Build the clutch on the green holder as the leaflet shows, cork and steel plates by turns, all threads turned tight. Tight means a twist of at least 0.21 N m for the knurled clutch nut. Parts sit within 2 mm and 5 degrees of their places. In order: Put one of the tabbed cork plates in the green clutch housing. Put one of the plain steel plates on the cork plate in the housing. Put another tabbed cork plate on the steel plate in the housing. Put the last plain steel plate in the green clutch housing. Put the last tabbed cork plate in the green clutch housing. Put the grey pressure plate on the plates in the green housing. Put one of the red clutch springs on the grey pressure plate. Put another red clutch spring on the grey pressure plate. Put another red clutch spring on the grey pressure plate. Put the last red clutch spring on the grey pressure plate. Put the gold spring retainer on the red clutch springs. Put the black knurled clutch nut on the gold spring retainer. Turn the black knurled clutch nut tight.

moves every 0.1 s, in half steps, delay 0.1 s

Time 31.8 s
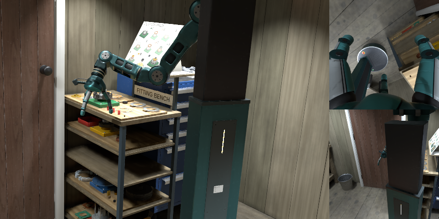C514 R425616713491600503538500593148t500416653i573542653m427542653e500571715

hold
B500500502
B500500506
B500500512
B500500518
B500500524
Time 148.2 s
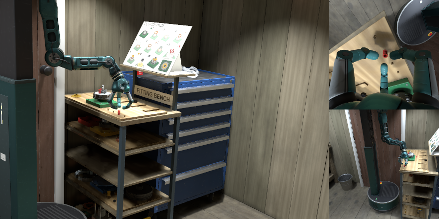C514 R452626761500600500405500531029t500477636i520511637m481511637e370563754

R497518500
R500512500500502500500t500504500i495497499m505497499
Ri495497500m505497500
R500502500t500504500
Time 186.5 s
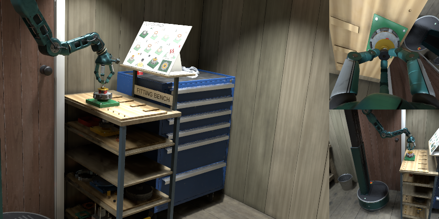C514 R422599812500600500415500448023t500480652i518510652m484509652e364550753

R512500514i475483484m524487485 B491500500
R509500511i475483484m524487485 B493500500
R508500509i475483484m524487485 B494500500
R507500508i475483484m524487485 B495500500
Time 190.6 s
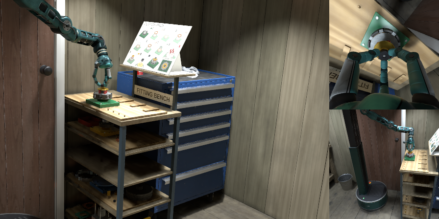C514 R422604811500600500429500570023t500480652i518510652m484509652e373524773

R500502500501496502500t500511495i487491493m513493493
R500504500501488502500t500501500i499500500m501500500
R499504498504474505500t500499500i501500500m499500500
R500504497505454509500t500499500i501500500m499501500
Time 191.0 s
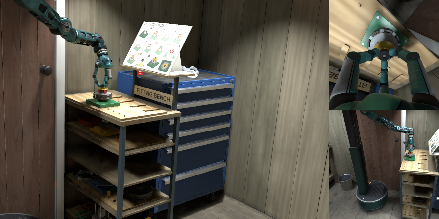C514 R422604811499600501425499566026t500478652i519511652m483510652e372526772

R502504499505442512500t500499500i501501500m499501500
R503502500506438513500t500498499i502501499m499501499
R503500500506438513500t500494500i504502500m495503500
R503500500505436512500t500495500
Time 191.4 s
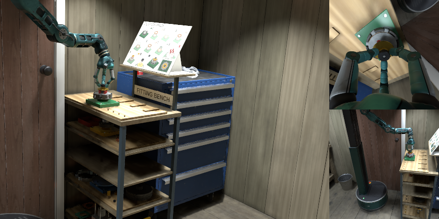C514 R422604811490599502405489531030t500476652i521512652m481511652e370535765

R503500500503438513500t500498500
R503500500501438513500
R504498502497428515500i501501500
R501500504493410519500
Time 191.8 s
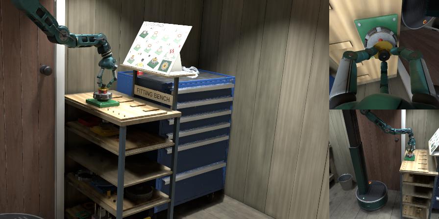C514 R422604811481598497403480486038t500473652i523513652m476514653e372536762

R502498506494420518500t500500501
R503498503499456508500
hold
hold
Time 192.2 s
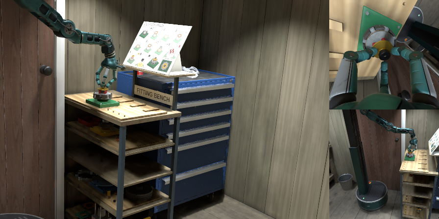C514 R423604812476596484420471447038t500473653i524514652m476514653e378528765

R499500498500500500500
hold
hold
hold
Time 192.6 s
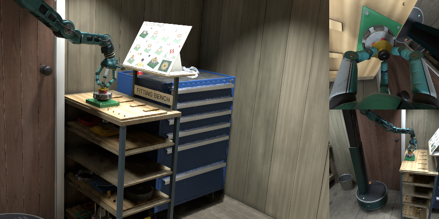C514 R423604811476596484420471447038t500473653i524514652m476514653e378529765

R500500500500508500500t500507500i495497500m505497500
R500500497500522500500t500512500i491495500m510494500
R499500496500562500500t500506500i490494500m510494500
R500500494498600501500t500501499i498499500m505497500
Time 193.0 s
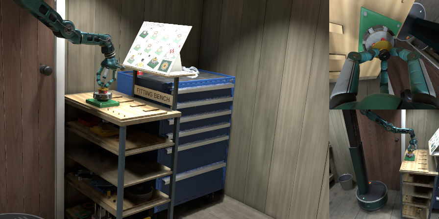C514 R423604812474596487415471456027t500479654i520511653m481511653e378529765

R499502493498620501500t500511495i490494495m509495495
R499502493499626498500t500519491i481489488m518489488
R498500494499626498500t500525487i473484482m526485481
R493500495500626500500
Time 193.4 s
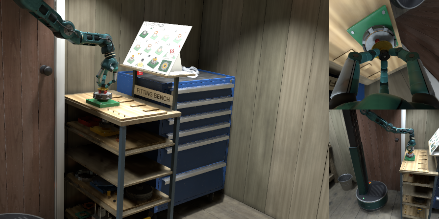C514 R423604811473596511411471536024t500480653i518511653m482510653e378529764

R495498497498626501500t500523488i474485483m526485483
R493498498498624501500
R493498501500624500500t500522489
R493498501501626502500
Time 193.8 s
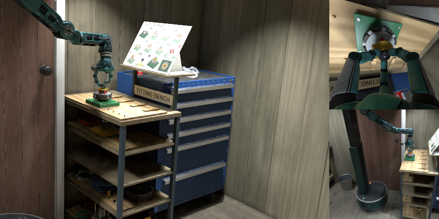C514 R423604811492596528472471592024t500480652i518510652m483510652e378530764

R493498504501624502500
R494498505501624502500
R494498505501626502500
R497498505503626500500
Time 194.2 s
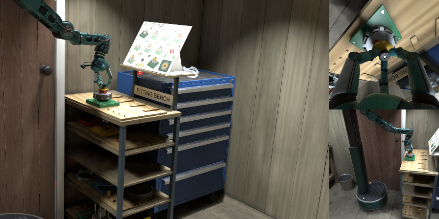C514 R422604811517596524554471579024t500480652i518510652m483510652e377530764

R498498507502626499500
R499498508502626499500
R501498507502624499500
R504498507503626500500
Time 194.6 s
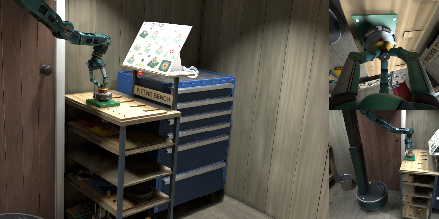C514 R422604811529596501595471507024t500480652i518510652m483510652e377530764

R504498507502626499500
R505498506502626499500
R507498505502624499500
R507498502502624499500
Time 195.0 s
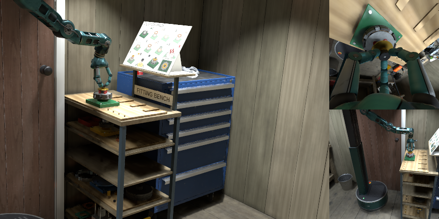C514 R422604811519596478565471430024t500480652i518510652m483510652e378529765

R507498502500624497500
R507498499499624498500
R506498498499618498500
R506498498500604497500
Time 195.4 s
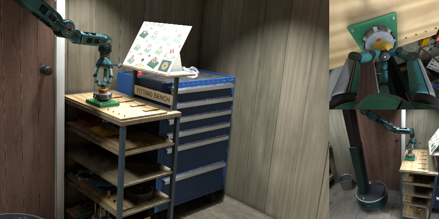C514 R422604812495596471487470405024t500480652i518510652m483510652e378528765

R503498497500564497500
R502498499500526500500
hold
hold
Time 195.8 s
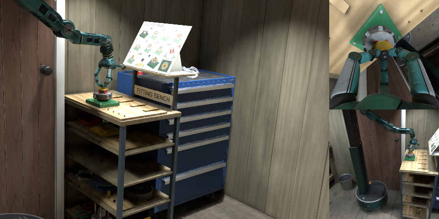C514 R422604812485596475451471418024t500480652i518510652m483510652e378529765

R500498500499490498500t500517493i480488488m520488488
R499498498499476498500t500506498i493496497m507496497
R497498500500438500500t500499500i501500500m499500500
R494500500498400501500t500499500
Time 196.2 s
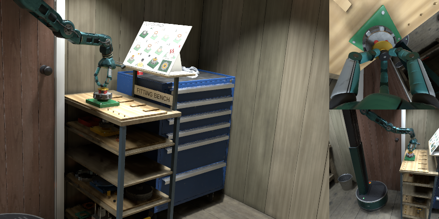C514 R422604812489596474460471413025t500480653i519511653m482511653e378529765

R493500498498378501500t500499500i501501500m499501500
R492500497498372501500t500498499i502501499m499501499
R492502497498372501500t500495499i505503500m496502499
R492502497500372503500t500495499m496503499
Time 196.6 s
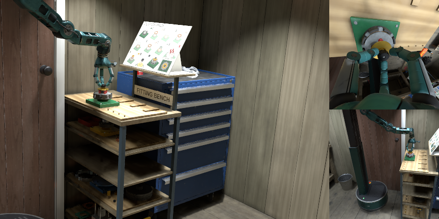C514 R422604812513595473539470413031t500476653i520512652m479512653e378529765

R493500495500374503500m497502500
R498500494500374503500
R499500496498374501500
R500500497498376501500
